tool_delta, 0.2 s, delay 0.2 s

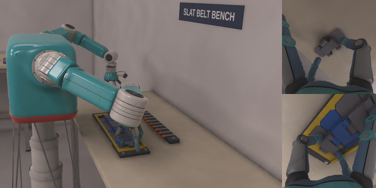R -30 557 1183, 1 100 1, 93 -1 36, 43, tips 0 -26 123, 94 0 111, 0 30 123, -98 0 106. L -164 547 1859, 0 100 0, 54 0 -84, 62, tips 0 38 123, 96 0 108, 0 -37 123, -97 0 108. Base. Camera 586, 1 29 96, 100 -3 0

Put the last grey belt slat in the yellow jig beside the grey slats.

R500500496500500500519t500489500i501500498m500509500r501500501 L500500500500500500501t500499500i500500500m500499500r500500500 B500500500
